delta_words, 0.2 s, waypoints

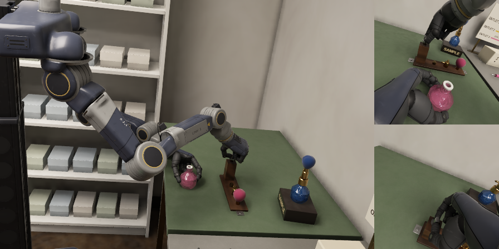R 239 606 1181, -3 94 34, 100 0 8, 1, tips 18 34 106, 19 56 108, 7 43 70, -9 40 62, -21 40 56. L 82 668 1114, 27 57 -77, -95 0 -32, 52, tips 15 -12 124, 24 -79 125, 7 -79 125, -10 -43 56, -22 -41 51. Base. Camera 697, 4 38 92, 99 -11 0

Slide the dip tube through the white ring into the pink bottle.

R up 35 close 1t500504498i501493497m500500497r500500497l500500499 L right 0 tipaway 0 close 15t502467493i499517497m499517496r500500500l501501501 B500500500
